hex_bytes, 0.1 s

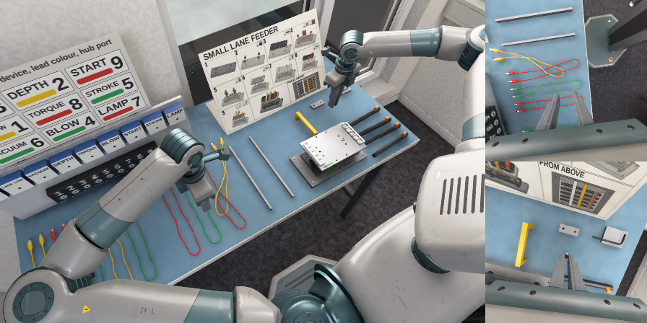R 318 842 780, 0 100 1, 80 -1 60, 8. L -142 735 326, 0 100 0, 50 0 -87, 32. Base. Camera 1775, -4 85 52, 100 4 0

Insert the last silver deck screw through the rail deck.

7D778A7B57FF7FD670FFF8007FC802800800800C06800800800
